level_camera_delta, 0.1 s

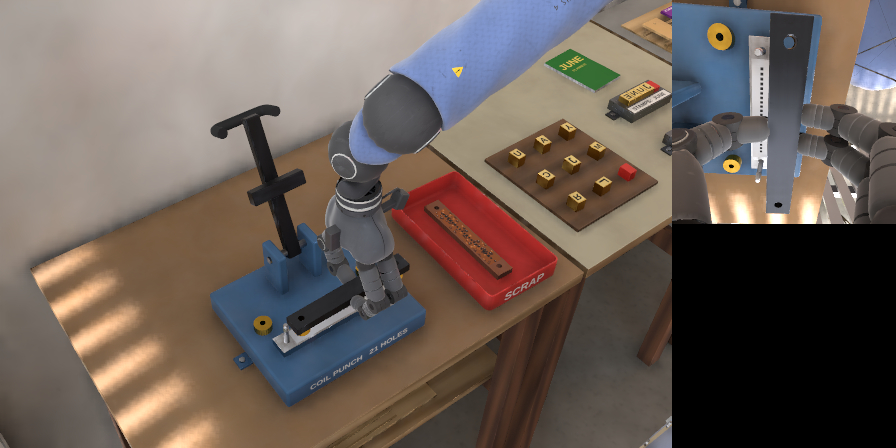R 23 861 720, 0 100 -1, 59 -1 -81, 22, tips 0 -23 158, 15 21 160, -15 21 160. Camera 1779, -1 71 71, 100 1 0

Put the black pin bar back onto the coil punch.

R487502511498500502485t500518490i500484493m500483491
